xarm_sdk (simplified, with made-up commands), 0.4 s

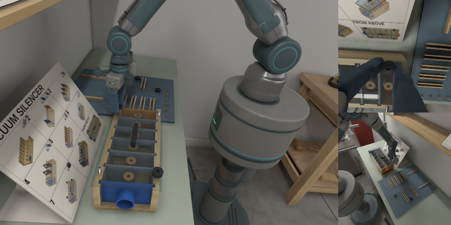R 561 143 128, 0 0 -100, -9 -100 0, 29. Base. Camera 353 820 621, 2 -81 -58, -98 -12 14
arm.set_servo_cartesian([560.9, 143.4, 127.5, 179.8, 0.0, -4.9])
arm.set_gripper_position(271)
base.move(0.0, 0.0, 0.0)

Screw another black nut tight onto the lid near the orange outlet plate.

arm.set_servo_cartesian([557.6, 143.5, 127.3, 180.3, -0.5, -19.4])
arm.set_gripper_position(188)
base.move(0.1, 0.1, 0.0)
